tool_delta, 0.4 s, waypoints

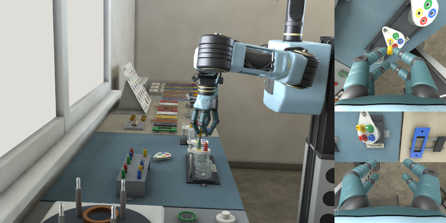R 208 341 1718, 0 100 0, 2 0 100, 55, tips 18 -35 131, 19 35 131, -19 36 131, -19 -35 131. L 144 361 1306, 0 100 0, 73 0 68, 8, tips 19 11 131, 19 -13 131, -19 -7 129, -19 6 129. Base. Camera 1313, 1 22 98, 100 -3 0

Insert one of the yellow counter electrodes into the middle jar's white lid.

R500500500500500500501i500500500m500500500r500500500 L499500528501501500492t500495498i500508497m500502499r500498499 B500500500
